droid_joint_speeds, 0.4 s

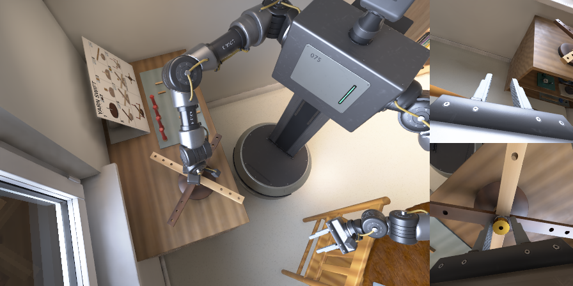R joints 94 13 -129 81 -53 9 -148, 570 -170 110, 0 0 -100, 78 62 0, 39. L joints 30 76 -67 126 -10 -31 -105, 466 341 151, 68 -31 -67, -42 -91 0, 41. Torso joints 795. Base. Camera 729 47 1142, -29 -23 -93, -67 75 2

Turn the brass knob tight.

[0.00, -0.01, -0.01, 0.00, 0.00, 0.01, -0.05, 0.81, 0.00, 0.00, 0.00, 0.00, 0.00, 0.00, 0.00, 0.63, 0.000, 0.000, 0.000, 0.000]
